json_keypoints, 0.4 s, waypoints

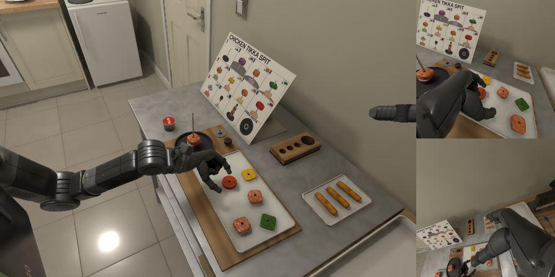R 505 -260 504, 28 77 -57, 81 -51 -29, 96, tips 15 -12 123, 21 106 124, 4 106 125, -13 107 122, -28 104 102. L 493 26 100, 31 -66 -68, -90 -43 0, 37, tips 15 -11 125, 15 -83 126, 6 -43 74, -10 -40 66, -22 -39 60. Camera 189 -271 675, 45 55 -70, 78 -62 2
{"right": {"points": [470.6, -352.4, 572.4, 457.6, -230.4, 520.3, 551.5, -289.9, 486.9], "thumb": [14.9, -11.9, 123.1], "index": [21.1, 105.6, 124.2], "middle": [3.9, 106.2, 125.3], "ring": [-12.6, 106.7, 121.6], "little": [-28.1, 104.3, 102.2]}, "left": {"points": [455.3, 105.3, 181.9, 467.2, 13.9, 99.9, 518.6, 38.4, 99.8], "thumb": [14.9, -11.1, 124.6], "index": [15.1, -82.8, 125.7], "middle": [6.3, -43.5, 73.9], "ring": [-10.0, -39.9, 65.8], "little": [-21.6, -38.6, 59.7]}}

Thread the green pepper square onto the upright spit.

{"right": {"points": [471.2, -351.6, 572.2, 458.2, -229.6, 520.0, 552.1, -289.1, 486.7]}, "left": {"points": [482.3, -31.5, 151.7, 500.9, -118.4, 66.2, 549.7, -89.7, 66.5], "thumb": [14.9, -11.0, 124.5], "index": [15.1, -82.9, 125.8], "middle": [6.3, -43.3, 73.8], "ring": [-10.3, -40.0, 66.3], "little": [-21.4, -38.6, 59.7]}}
